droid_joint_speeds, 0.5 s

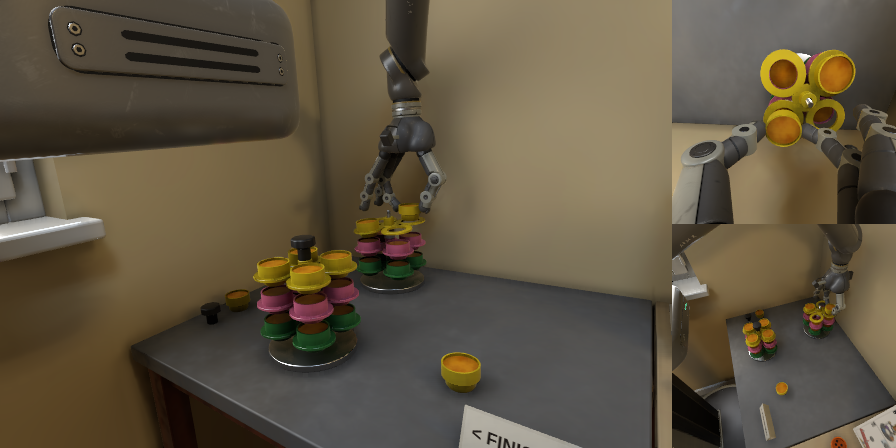R joints 9 60 32 80 -51 59 -73, 696 119 175, 0 0 -100, 0 100 0, 43, tips 0 -35 176, 30 95 176, 0 31 178, -30 95 176. Torso joints 923. Camera -59 -277 324, 76 61 -22, 61 -79 -8

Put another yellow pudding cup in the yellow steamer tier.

[-0.01, 0.06, -0.02, -0.02, -0.01, -0.05, 0.02, 0.82, 0.000, 0.000, 0.000, 0.000, 0.000, 0.000, 0.000, 0.000, 0.000, 0.000, 0.000, 0.000, 0.000]
